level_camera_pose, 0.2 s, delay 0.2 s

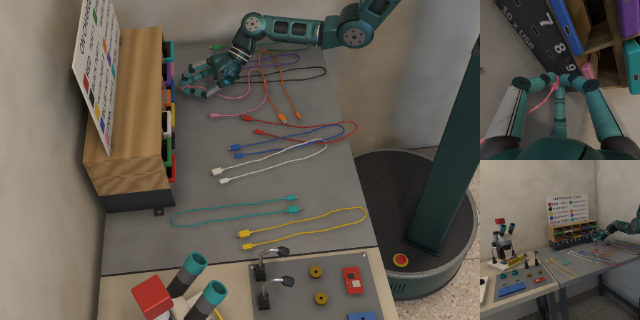R -209 1005 1072, -92 39 -7, -26 -46 85, 10, tips 0 -16 153, 7 4 152, -14 8 154. Base. Camera 1058, -5 78 62, 100 6 0
R448751518408539493474454585010t500500500i500500500m500500500 B500500500

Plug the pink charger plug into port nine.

R447752518409541492472454584000t500506498m508496497
